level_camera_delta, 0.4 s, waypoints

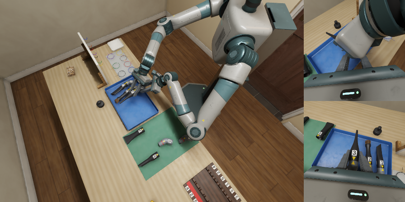R -145 883 482, -44 77 -46, -67 6 74, 36. L -75 879 513, -70 71 12, 15 -2 99, 36. Camera 995, -1 90 43, 100 1 0

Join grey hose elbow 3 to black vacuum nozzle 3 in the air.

R499500497501499499490 L498501498499496501464
